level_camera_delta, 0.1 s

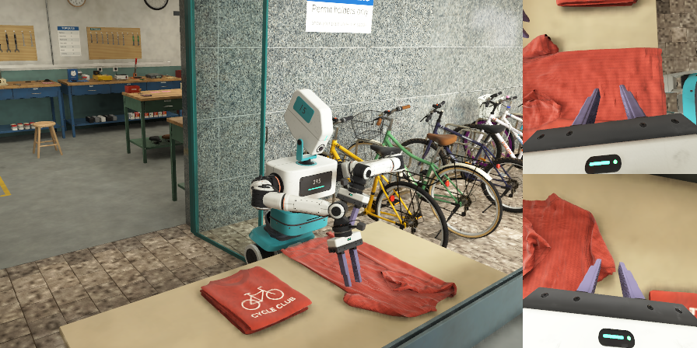R 345 844 1435, 22 93 -30, -81 0 -59, 41. L 358 795 1768, -29 93 -23, -68 -4 73, 48. Base. Camera 1741, 1 30 95, 100 -2 0

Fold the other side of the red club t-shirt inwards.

R505501502 L477504506499518503500 B500500500
